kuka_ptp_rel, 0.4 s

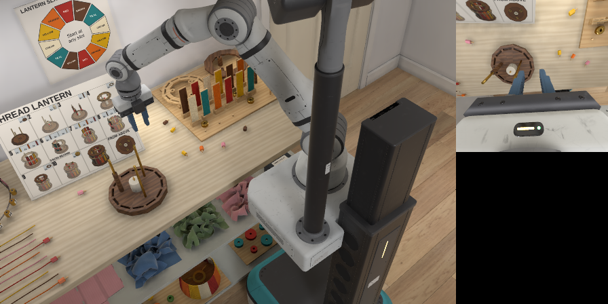R joints -40 30 92 0 58 38, 494 364 215, 0 0 -100, 3 -100 0, 30. Torso joints 505. Base. Camera -519 619 1092, 61 -33 -72, -56 -83 -9

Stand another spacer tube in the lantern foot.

PTP_REL {A1 9.65, A2 -3.63, A3 5.95, A4 0.37, A5 -2.02, A6 -9.88}
